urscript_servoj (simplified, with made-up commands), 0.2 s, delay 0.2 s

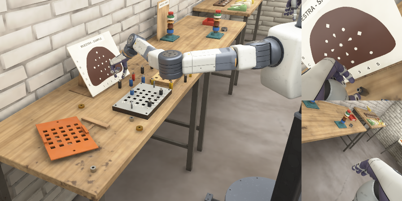R joints 118 74 -73 128 -94 113 -106, 398 -341 327, 0 0 -100, 88 -48 0, 96, tips 15 -12 123, 21 106 124, 4 106 125, -13 107 122, -28 104 102. L joints 74 70 -74 74 55 -66 55, 606 601 73, 0 0 -100, -71 -71 0, 13, tips 15 -27 125, 15 -67 126, 7 -43 74, -10 -40 66, -21 -39 60. Torso joints 655. Base. Camera -732 1107 726, 77 -40 -49, -46 -89 0
right: servoj([2.0645, 1.2989, -1.2760, 2.2387, -1.6475, 1.9784, -1.8421])
right: rq_move(0)
right: set_thumb([0.015, -0.012, 0.123])
right: set_index([0.021, 0.106, 0.124])
right: set_middle([0.004, 0.106, 0.125])
right: set_ring([-0.013, 0.107, 0.122])
right: set_little([-0.028, 0.104, 0.102])
left: servoj([1.2904, 1.2219, -1.2917, 1.2972, 0.9566, -1.1511, 0.9629])
left: rq_move(220)
left: set_thumb([0.015, -0.027, 0.125])
left: set_index([0.015, -0.067, 0.126])
left: set_middle([0.007, -0.043, 0.074])
left: set_ring([-0.010, -0.040, 0.066])
left: set_little([-0.021, -0.039, 0.060])
set_torso([0.655])
set_base([0.000, 0.000, 0.0000])

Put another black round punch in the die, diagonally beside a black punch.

left: servoj([1.2898, 1.2072, -1.2944, 1.2935, 0.9258, -1.1858, 1.0336])
left: set_thumb([0.015, -0.028, 0.125])
left: set_middle([0.006, -0.043, 0.073])
left: set_little([-0.021, -0.038, 0.059])
set_base([0.000, 0.000, 0.0002])
